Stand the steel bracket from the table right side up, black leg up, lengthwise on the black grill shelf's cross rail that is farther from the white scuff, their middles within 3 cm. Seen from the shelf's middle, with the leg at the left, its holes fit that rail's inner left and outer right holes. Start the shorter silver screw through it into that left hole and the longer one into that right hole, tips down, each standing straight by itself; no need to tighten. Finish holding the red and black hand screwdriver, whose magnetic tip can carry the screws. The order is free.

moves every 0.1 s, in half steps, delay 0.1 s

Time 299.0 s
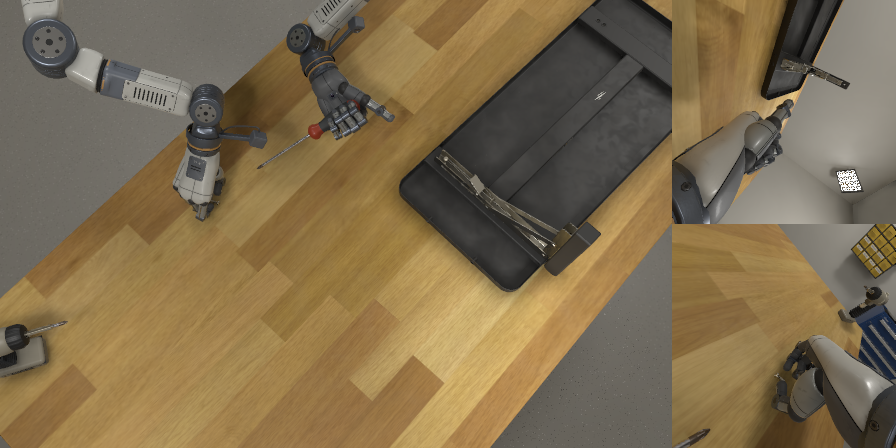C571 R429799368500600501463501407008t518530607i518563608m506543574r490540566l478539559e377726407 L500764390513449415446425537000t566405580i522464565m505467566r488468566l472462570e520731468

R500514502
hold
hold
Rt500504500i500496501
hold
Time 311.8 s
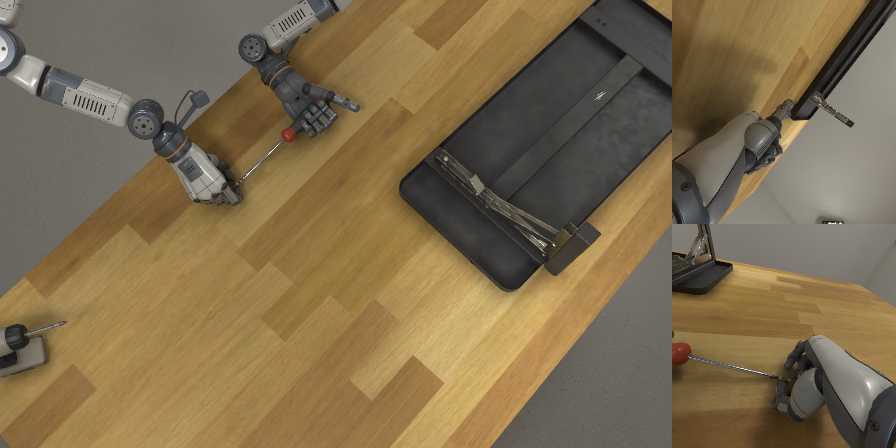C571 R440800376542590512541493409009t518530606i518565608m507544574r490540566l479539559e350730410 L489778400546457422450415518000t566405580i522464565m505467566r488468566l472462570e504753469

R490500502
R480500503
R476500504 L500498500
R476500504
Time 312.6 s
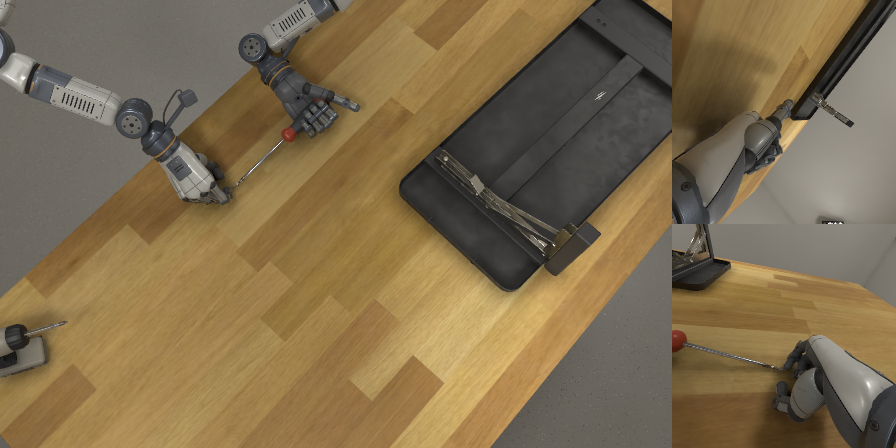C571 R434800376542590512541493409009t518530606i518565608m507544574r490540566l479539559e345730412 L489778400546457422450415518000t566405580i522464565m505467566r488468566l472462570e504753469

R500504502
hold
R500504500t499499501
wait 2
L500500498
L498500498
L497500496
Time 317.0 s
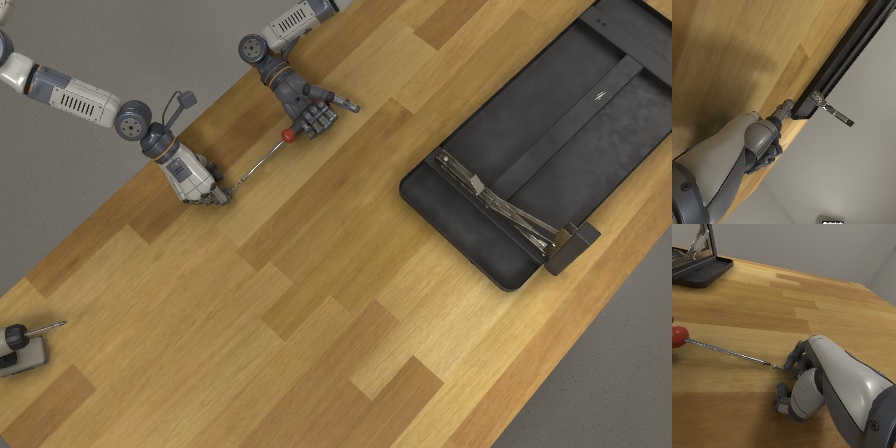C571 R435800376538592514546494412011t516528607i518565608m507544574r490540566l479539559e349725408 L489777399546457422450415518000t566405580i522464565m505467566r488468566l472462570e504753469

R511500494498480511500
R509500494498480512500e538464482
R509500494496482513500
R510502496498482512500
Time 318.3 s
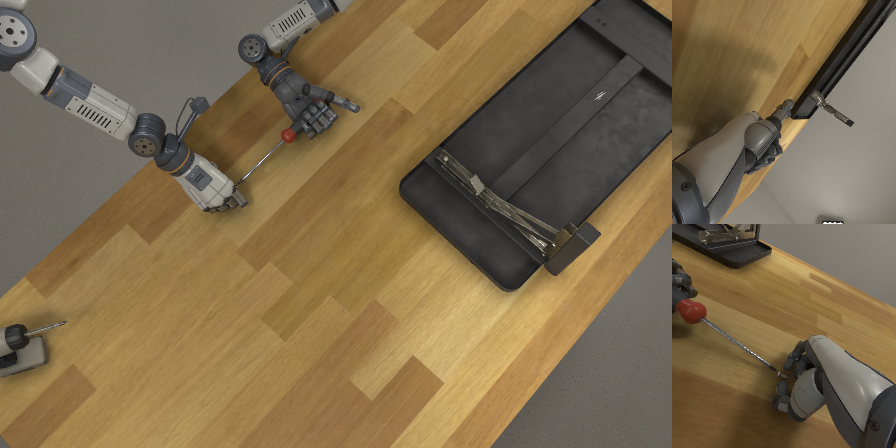C571 R438801374519597517568500426009t517530606i518564608m507544574r490540566l479539559e363714403 L489777399546457422450415518000t566405580i522464565m505467566r488468566l472462570e504753469

R500504502i500495500
Rt500502500i501495500
Ri501495500
Rt500502500i501495500
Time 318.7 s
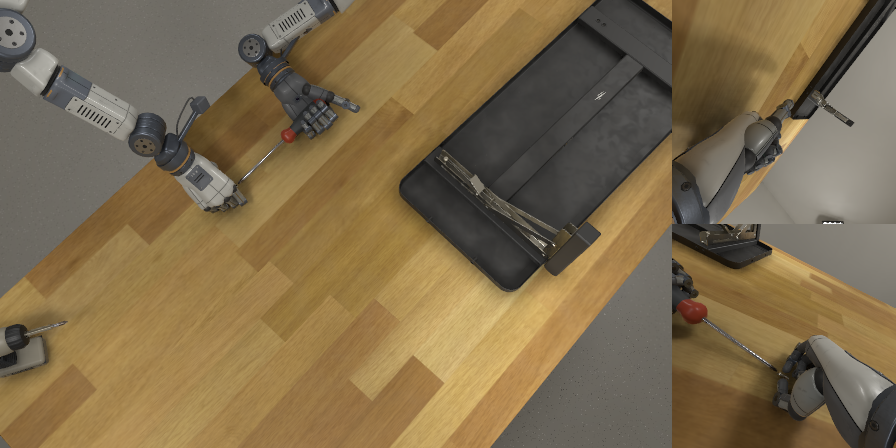C571 R438801374519597517568500426002t517534606i518559608m507544574r490540566l479539559e363714403 L489777399546457422450415518000t566405580i522464565m505467566r488468566l472462570e504753469

Rt500503500i500495500
Ri500495500
Rt500503501
Rt500499500i500499500
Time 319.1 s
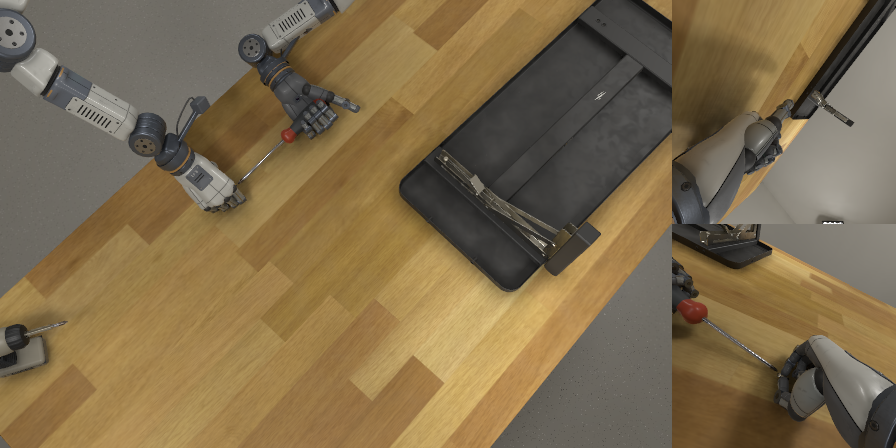C571 R438801374519597517568500426000t518536606i519553608m507544574r490540566l479539559e363714403 L489777399546457422450415518000t566405580i522464565m505467566r488468566l472462570e504753469

Rt500501499i500498499m500500499r500500499l500500499
Rt501502498i501497497m500500497r500500497l500500497
Rt500503499
Rt500504499i500497499m500500497r500500497 L500500500
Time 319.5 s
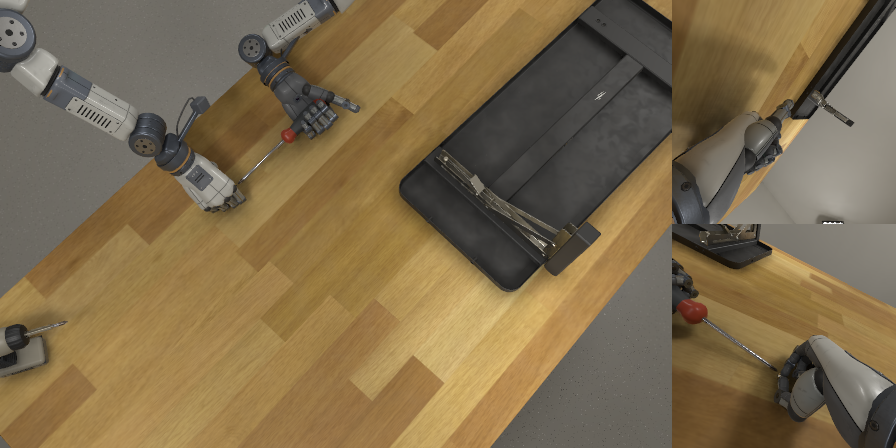C571 R438801374519597517568500426000t518536606i519552607m507544573r490540565l479539558e363714403 L489777399546457422450415518000t566405580i522464565m505467566r488468566l472462570e504753469

Rt500503499i500497499m500500497r500500497l501501498
Rm500500497l501501498
Rm500500497r500500497l500501498
L500500502
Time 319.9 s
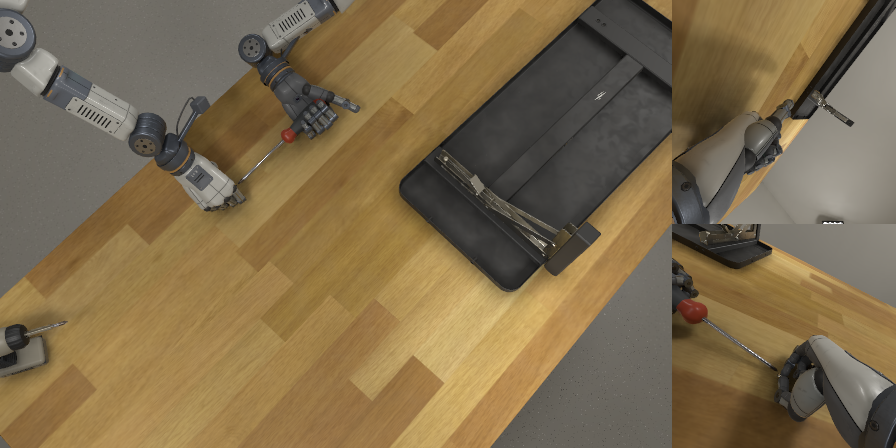C571 R438801374519597517568500426000t518537605i519552607m507544568r490540561l479540555e363714403 L489777399546457422450415518000t566405580i522464565m505467566r488468566l472462570e504753469

Rm500500497r500501498l500500498 L495500509500496502500
R500502500e492508503 L490502516500492502500
L488502516500490500500e478518512
Rm500501499r499501499l500501499 L489502518500490500500e474520516
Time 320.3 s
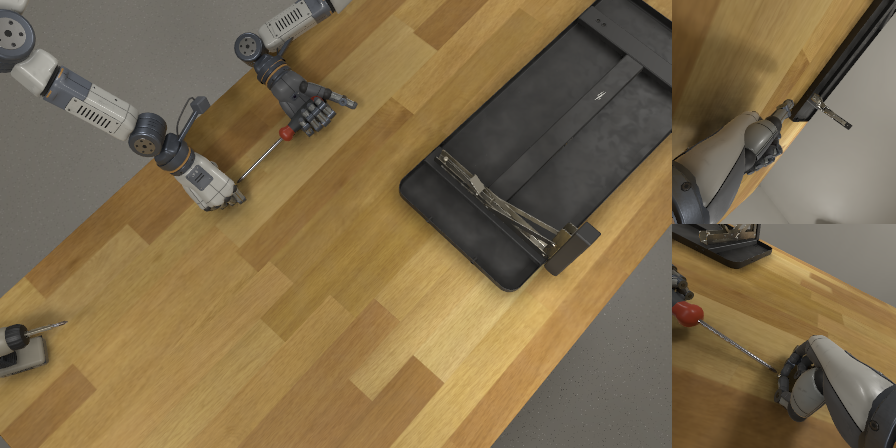C571 R438801374519597517567500426000t518537605i519552607m507544565r490541559l479540553e362715403 L488778401549457424450415516000t566405580i522464565m505467566r488468566l472462570e502754469

L489502518500490502500e476520514
L489502518500490502500e476518512
L486500516500490500500e474518512
L488502516500490500500e474516512
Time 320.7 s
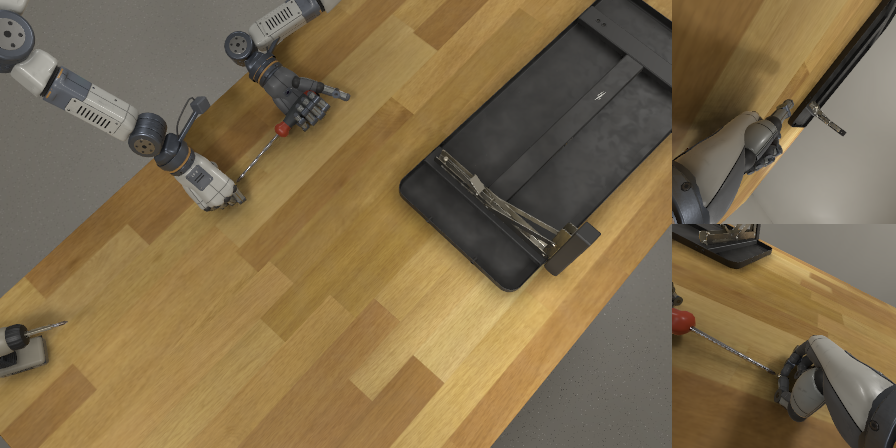C571 R438801374519597517567500426000t518537605i519552607m507545564r490542558l478541552e362715403 L486778405555457428449415512000t566405580i522464565m505467566r488468566l472462570e497758473

L493502509
hold
hold
L502498498
L501498496e493504507
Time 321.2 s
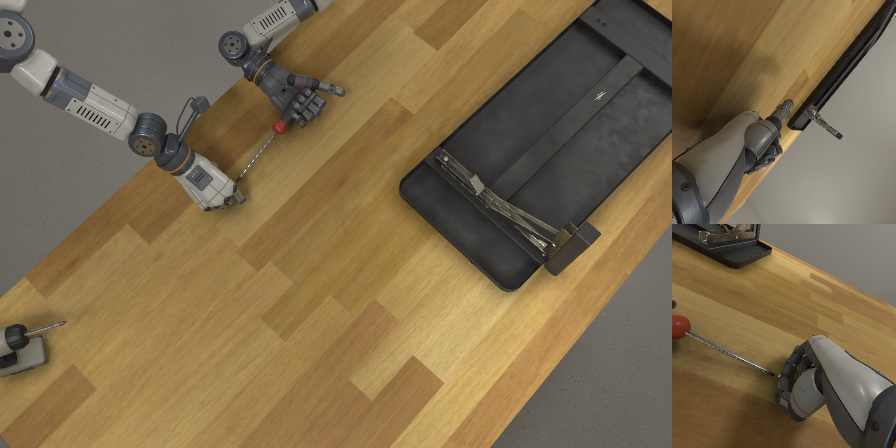C571 R438801374519597517567500426000t518537605i519552607m507545564r490542558l478541552e362715403 L484778407557457430448415510000t566405580i522464565m505467566r488468566l472462570e494760474

Le490506512
L499500496
L497500496e489504508
L497500496e486506511
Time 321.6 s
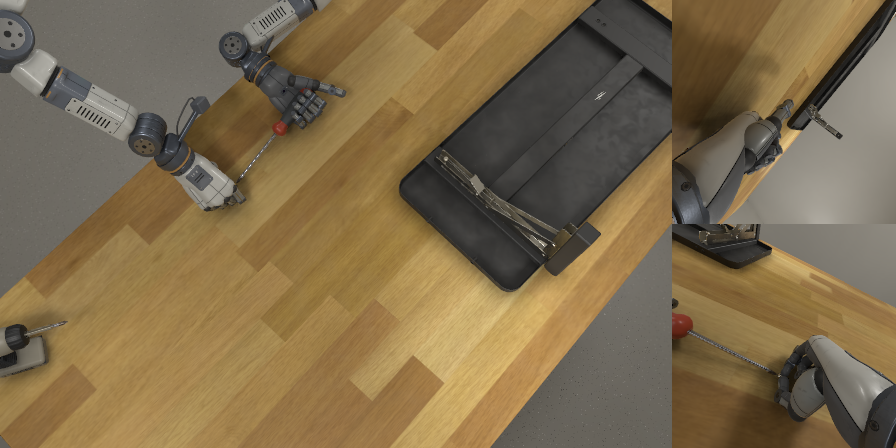C571 R438801374519597517567500426000t518537605i519552607m507545564r490542558l478541552e362715403 L485778406557457430448415510000t566405580i522464565m505467566r488468566l472462570e493761476

L497500496e487506510
L497500496e489506506
hold
hold
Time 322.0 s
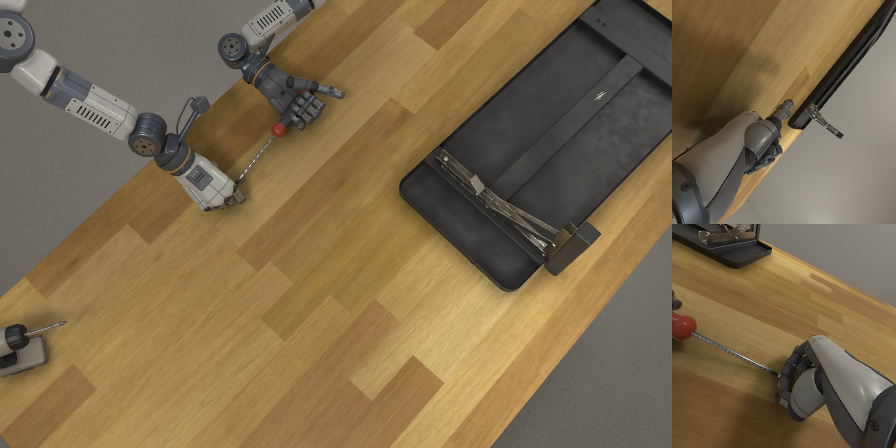C571 R438801374519597517567500426000t518537605i519552607m507545564r490542558l478541552e362715403 L484778406557457430448415510000t566405580i522464565m505467566r488468566l472462570e490762478

L500500500498498502500
L500500498e489504508
Le488506512
L498500498
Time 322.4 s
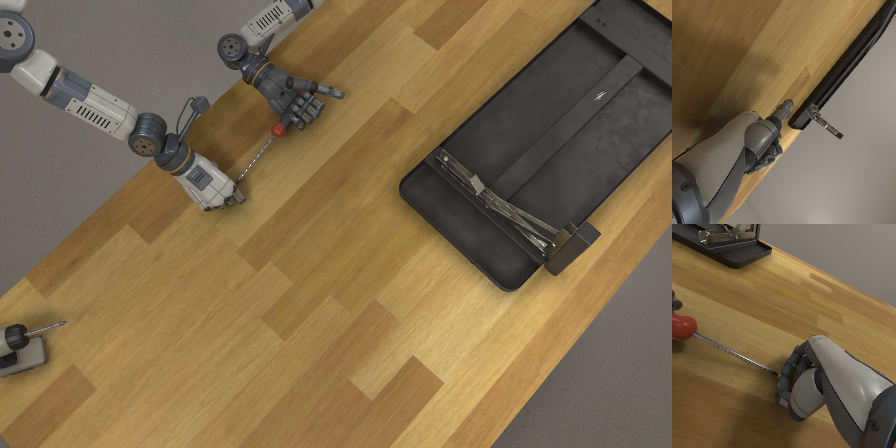C571 R438801374519597517567500426000t518537605i519552607m507545564r490542558l478541552e362715403 L484778406558457430449415510000t566405580i522464565m505467566r488468566l472462570e489763479

Le489504510
hold
hold
L500500498
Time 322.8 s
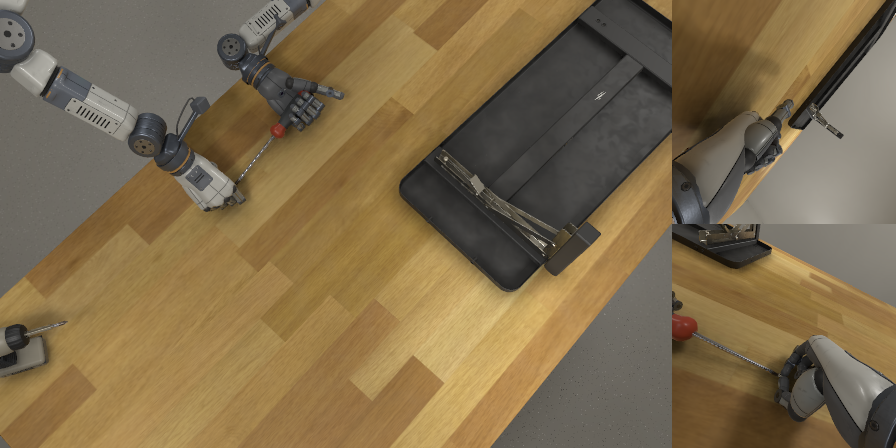C571 R438801374519597517567500426000t518537605i519552607m507545564r490542558l478541552e362715403 L484778405557457430448415509000t566405580i522464565m505467566r488468566l472462570e488763481

hold
hold
L500498498
R500500502e496508501
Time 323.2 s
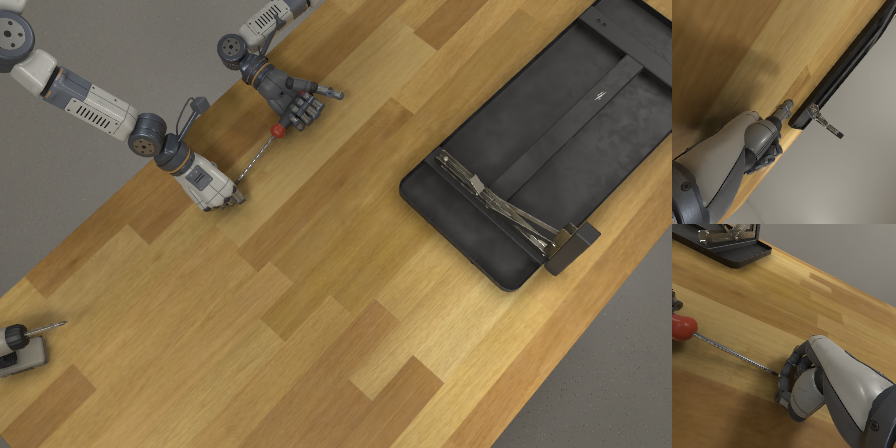C571 R438801374519597517567500426000t518537605i519552607m507545564r490542558l478541552e362715403 L484778405557457430449415510000t566405580i522464565m505467566r488468566l472462570e488763481

Re490510504
L500496500
Re494510503
R502500500 L500498500
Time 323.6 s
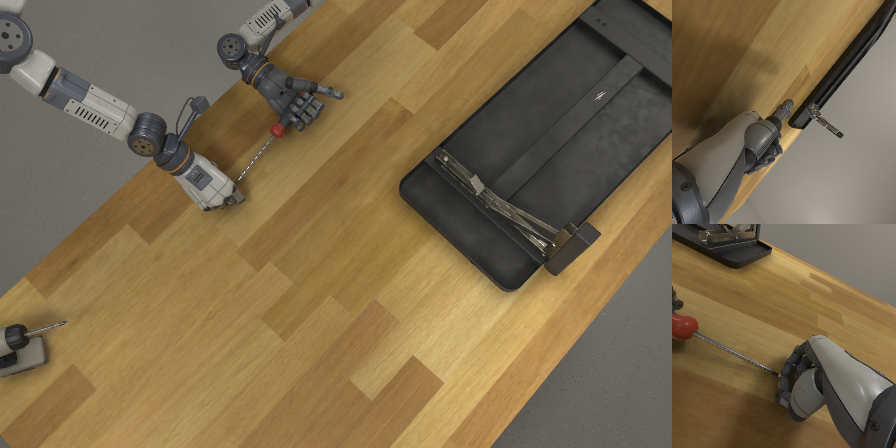C571 R438801374519597517568500426000t517537605i519552608m507545564r490542558l478541552e361716404 L483778405557458430448415509000t566405580i522464565m505467566r488468566l472462570e488763481

hold
hold
Rt501501500
Ri501498499m500499502r500500501l501499501
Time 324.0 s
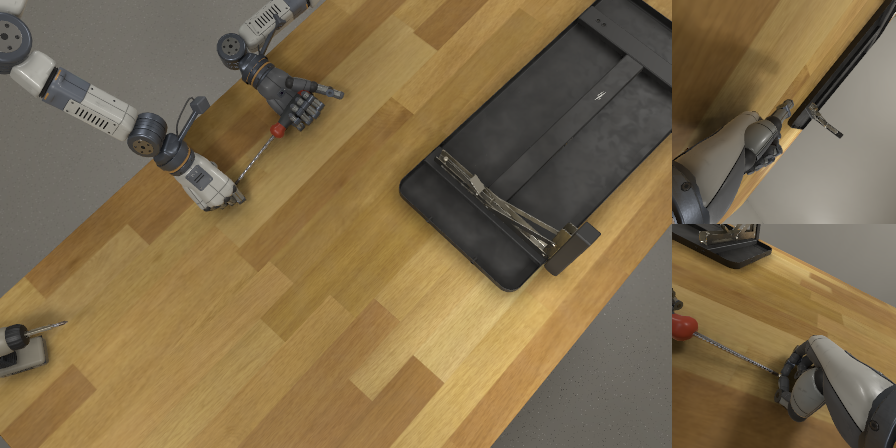C571 R438801374519597518567500426000t518537605i519552608m507545564r490542558l478541552e361717404 L484778405557457430448415509000t566405580i522464565m505467566r488468566l472462570e488763481

Rr500500502l501499502
Rm500499502e494510503 L500498500
R500500502t500502500i500497499
Re492512503 L500498498
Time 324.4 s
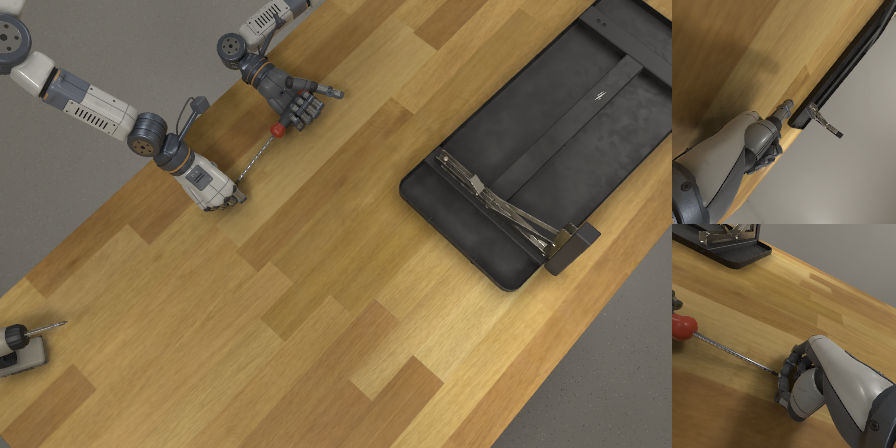C571 R438801374519597518567500426000t518537605i520552608m507544567r490542560l479541554e360718404 L484778405557457430448415509000t566405580i522464565m505467566r488468566l472462570e488763481

R500500500t500503499i500496498m500501499r500500499l500500499 L500496498
Rt501503499r500500498
Rm500501498 L500498500
Rt501502499i501497498
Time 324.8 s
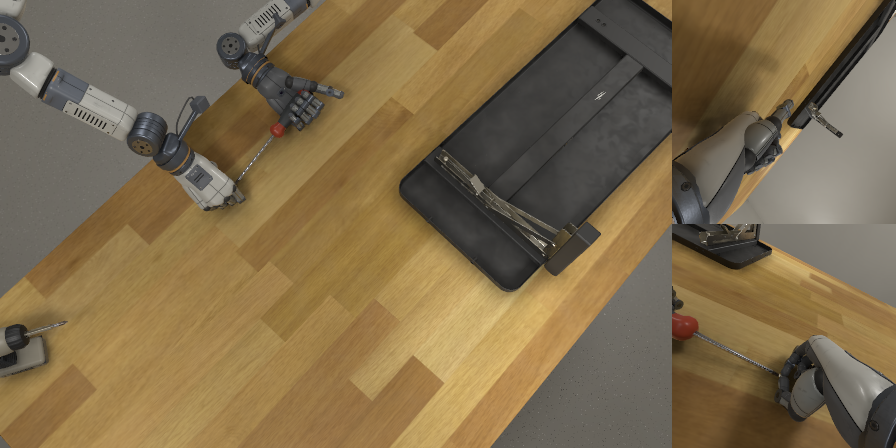C571 R438801374519597518568500426000t517537606i519552608m507545566r490542559l478541553e359719405 L483777405557457430448415509000t566405580i522464565m504467566r488468566l472462570e488763481

Rt501502500m500499501r500500501
Rt500501500i500498499r500500501l500500501
Ri500499500m500500501l500500501
Rt500499500i500501500m500501499r500500499l500500499
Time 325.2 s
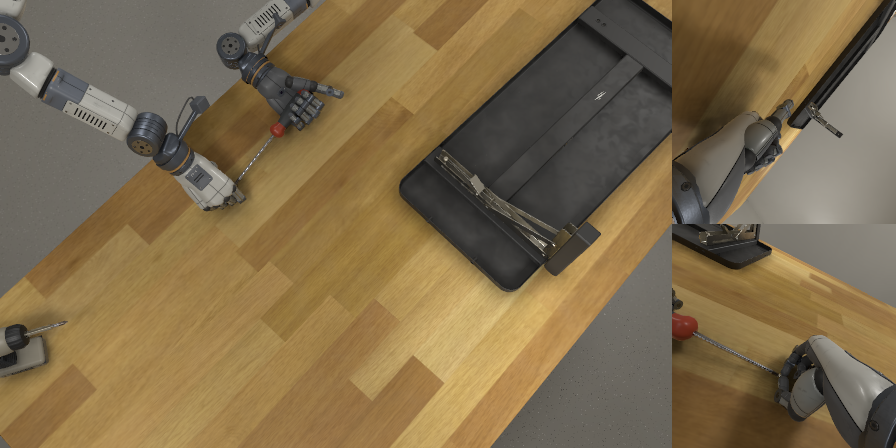C571 R438801374519597518568500426000t517537606i519552608m507544566r490542559l478541554e359719405 L483777405557457430448415509000t566405580i522464565m504467566r488468566l472462570e488763481

Rt500496500i500503500l500500499
Rt500494502i499506500
Rt500493501i498510500m500499504r500500502l500500502
Rt500498500m499500506r500500504
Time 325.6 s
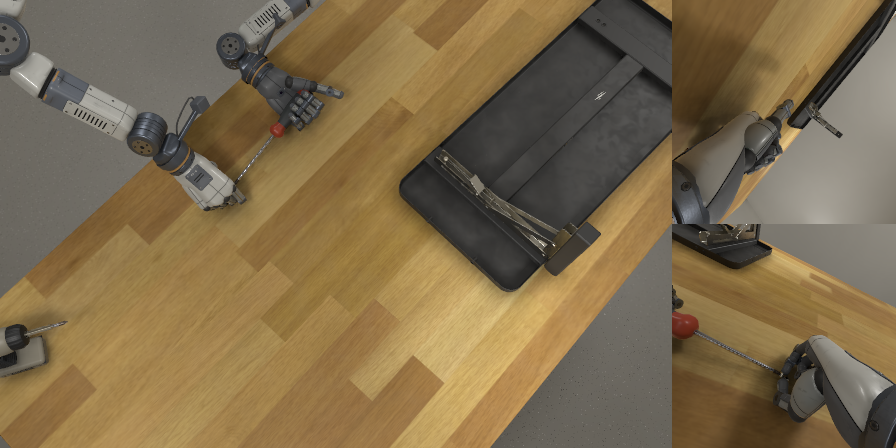C571 R438801374519597518568500426003t517533607i519556608m507545565r490541558l478541553e359719405 L483777405558457430449415510000t566405580i522464565m505467566r488468566l472462570e488763481

Ri499504500m499500506r500499503l501498503
Rt500502500m500500505r500500502l501498503
Ri500499500r500500502l501499503
Rm500500502r500500502
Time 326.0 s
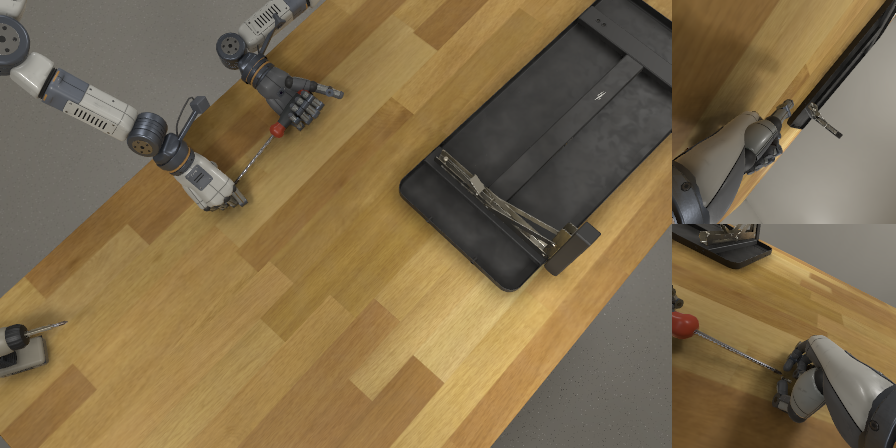C571 R438801374519597518568500426006t517532606i518562608m507544573r490541562l478539557e359719405 L484777405558457431449415510000t566405580i522464565m505467566r488468566l472462570e488763481

Rm500500501r500500502l501500502
Rr500500502l500500502
hold
hold
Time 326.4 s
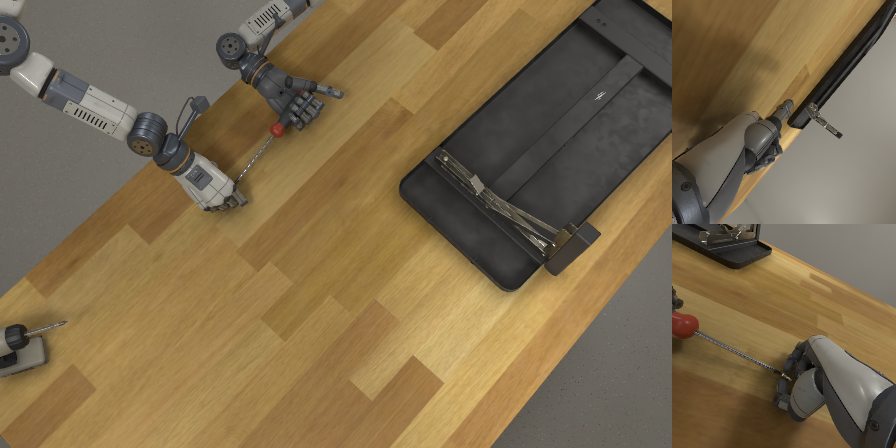C571 R438801374519597518568500426005t517533607i518562608m507544574r490541565l479539559e359719405 L483777405558457431449415510000t566405580i522464565m505467566r488468566l472462570e488763481

Rr500499501
hold
hold
hold
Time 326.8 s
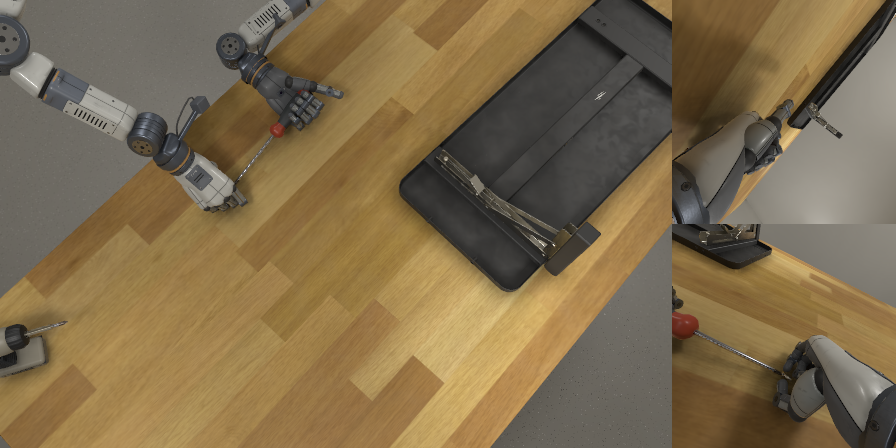C571 R438801374519597518568500426005t517533607i518562608m507544574r490540566l478539560e359719405 L483777405558457431449415510000t566405580i522464565m505467566r488468566l472462570e488763481

hold
hold
hold
hold
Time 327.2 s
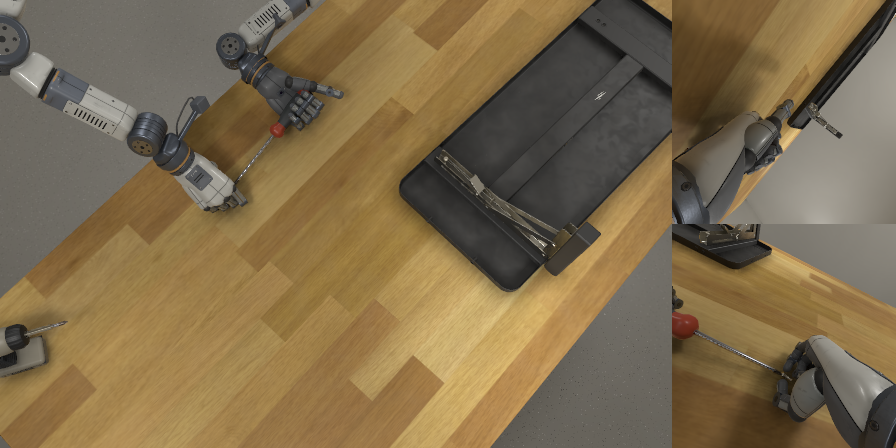C571 R438801374519597518567500426005t517533607i518562608m507544574r490540566l478539560e359719405 L483777405558457431449415510000t566405580i522464565m505467566r488468566l472462570e488763481

hold
hold
hold
hold
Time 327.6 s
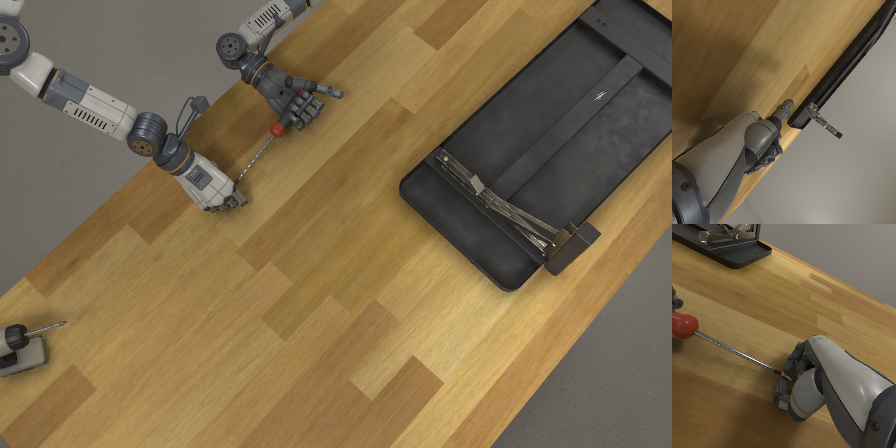C571 R438801374519597518567500426005t517533607i518562608m507544574r490540566l478539560e359719405 L483777405558457431449415510000t566405580i522464565m505467566r488468566l472462570e488763481

hold
R500496500
R497482496 L503498504
R492466491 L505498507
R490460489 L508496509
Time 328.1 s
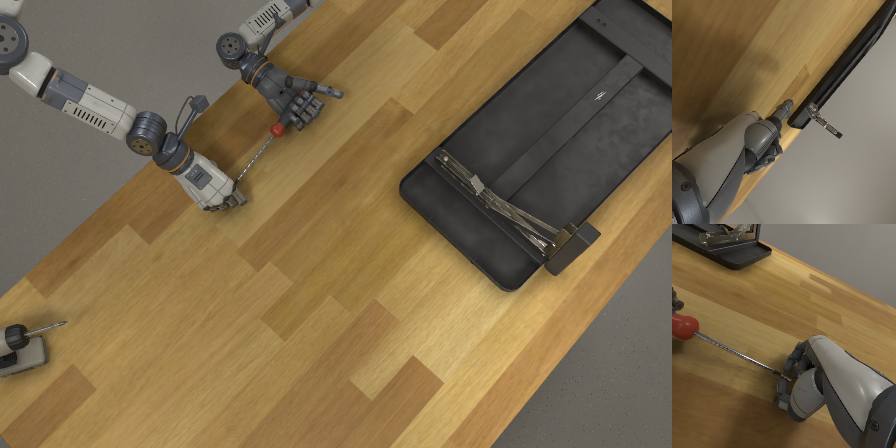C571 R438798373519597517567500426005t517533607i518562608m507544574r490540566l478539560e358716404 L484777406558457431449415510000t566405580i522464565m505467566r488468566l472462570e488763481

R492464491 L507496507
R495478495 L505498505
R498492498
hold
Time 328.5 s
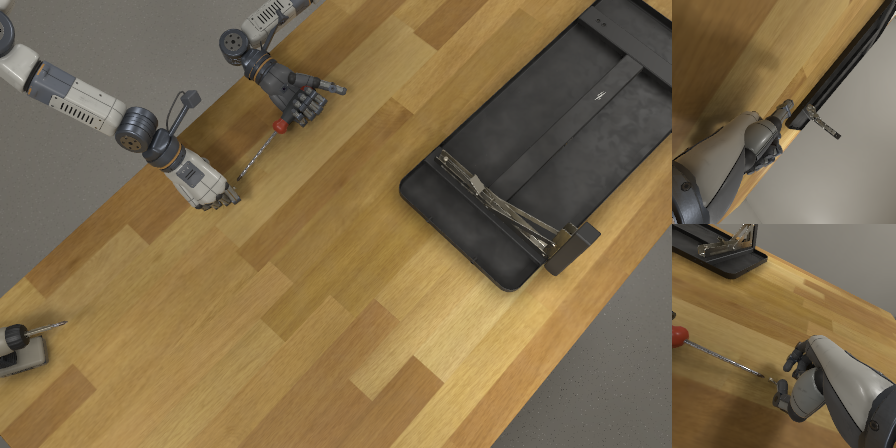C571 R436792372519597517567500426005t517533607i518562608m507544574r490540566l478539560e356712404 L485776407558457431449415510000t566405580i522464565m505467566r488468566l472462570e489762482

hold
Rt504501501i500503501m500500502
Rt524513502i498519509m499502517r500499505l501500501
Rt541530495i501553507m497526544r498509535l500500514
Rt542546482i503566495m497578544r494552554l492523541
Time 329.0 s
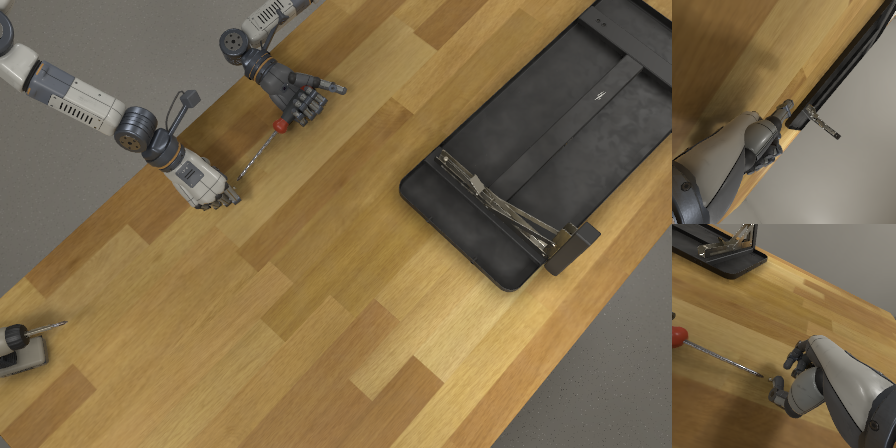C571 R436792372519597518567500426005t532538609i516574615m506544585r490539569l479539560e356712404 L485776407558457431449415510000t566405580i522464565m505467566r488468566l472462570e489762482

Rt523553470i509554484m499605509r492596531l482564537
Rt500544470i509527485m501582484r493589501l481578512
Rt488527481i506510492r499555477l487557489
Rt493510492i501500501m500507493l496522488
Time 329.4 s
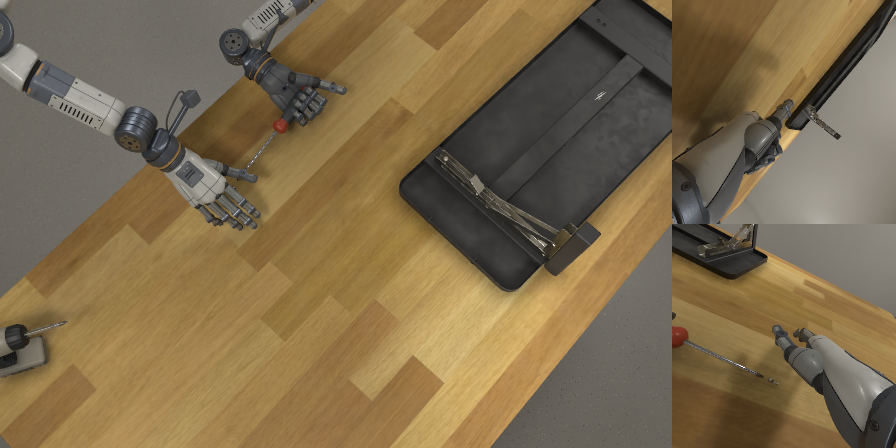C571 R436792372519597518567500426031t564597578i525637603m504648607r482632609l461606598e356712404 L485776407558457431449415510000t566405580i522464565m505467566r488468566l472462570e489762482

Rt496494505i494478517m499481513r501498501l499503497
Rt494478512i490446526m499427518r502452520l502483510
Rt483464512i493422519m501400485r506410501l511441507
Rt471456502i498432506m503419457r507412462l517426479
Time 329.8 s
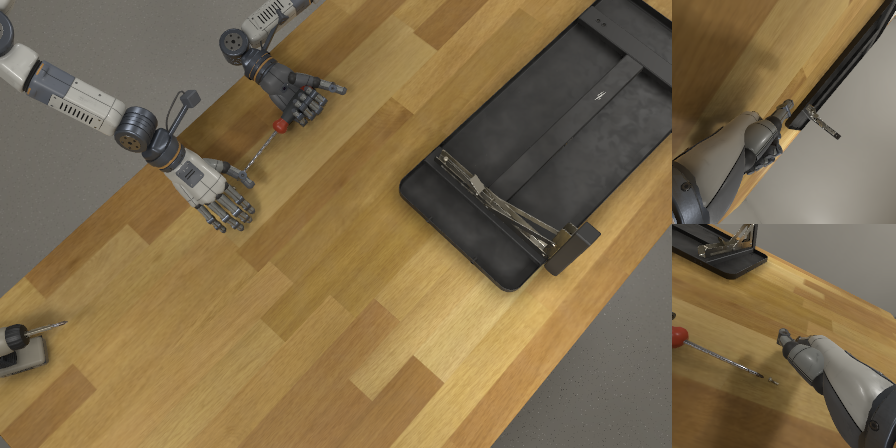C571 R436792372519597518567500426000t550582587i516588628m504580621r486591620l463594602e356712404 L485776407558457431449415510000t566405580i522464565m505467566r488468566l472462570e489762482

Rt472463496i501461497m502464455r504448451l514445462
Rt480476494i500488498r502486468l509480465
Ri500498500m500499492l504497485
Rt497498498i499502501m500500497r500500494l501500494
